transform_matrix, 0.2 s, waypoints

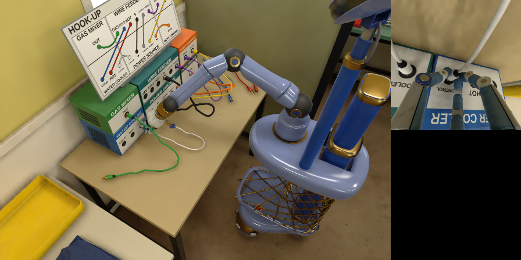R 685 307 869, 59 16 -79, 6 97 24, 9, tips 0 -17 149, 4 9 146, -6 9 146. Base. Camera -32 928 1911, 36 -53 -76, -85 -52 -4
matrix: -0.806 0.056 0.589 0.685 0.186 0.969 0.163 0.307 -0.561 0.241 -0.792 0.869; gripper: 0.009; thumb: 0.000 -0.017 0.149; index: 0.004 0.009 0.146; middle: -0.006 0.009 0.146
base: 0.000 0.000 0.000

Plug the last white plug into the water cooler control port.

matrix: -0.805 0.055 0.591 0.690 0.186 0.969 0.164 0.307 -0.564 0.242 -0.790 0.869; gripper: 0.042; thumb: 0.000 0.022 0.123; index: -0.028 -0.016 0.111; middle: 0.028 -0.016 0.110
